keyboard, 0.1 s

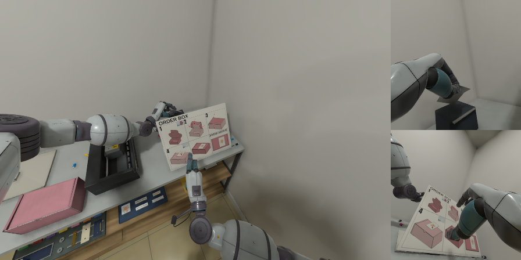R -26 564 331, -14 35 93, 6 -93 36, 53, tips 21 7 153, 21 108 155, 9 54 93. L -147 530 730, 63 49 61, 0 78 -63, 0, tips 21 -50 152, 25 -65 154, 9 -54 82. Base. Head 0 45. Camera 700, 0 70 71, 100 0 0

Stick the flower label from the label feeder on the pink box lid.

R> x1 L> a15 r12 s3 thumb 1 -1 1
